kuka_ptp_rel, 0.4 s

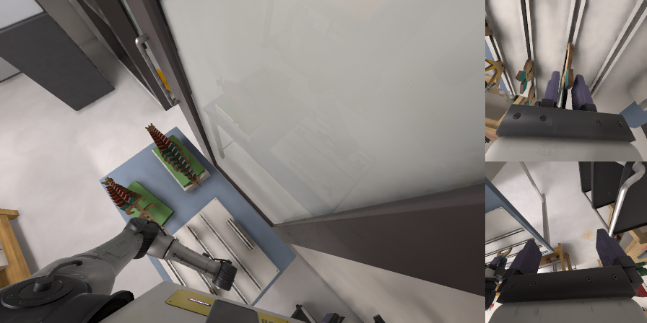R joints -66 21 18 133 -149 87 -139, -23 -370 244, -30 7 -95, -62 -77 14, 94. L joints 13 21 -105 99 18 -80 -24, 27 58 83, -16 11 -98, 82 -54 -20, 24. Torso joints 743. Camera 215 13 981, 36 9 -93, 24 -97 0

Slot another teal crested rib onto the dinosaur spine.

L: GRIP(0.0)
